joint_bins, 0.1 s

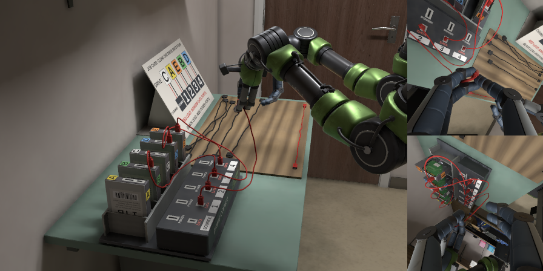R joints 38 0 107 76 -87 137, 488 -287 243, 23 67 -71, -81 -27 -52, 39, tips 0 -28 145, 12 27 147, -12 29 147. L joints -40 16 100 20 -62 148, 521 -187 250, 25 -20 -95, 35 -89 28, 0, tips 0 6 142, 12 -7 148, -12 3 139. Torso joints 785. Base. Camera 317 923 690, 24 -87 -43, -96 -26 -2

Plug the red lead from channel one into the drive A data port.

125 128 133 124 125 127 36 128 129 128 128 127 128 128 127 128 134 132 127 123 119 125 0 128 128 128 128 128 128 128 128 128 128 128 128 128
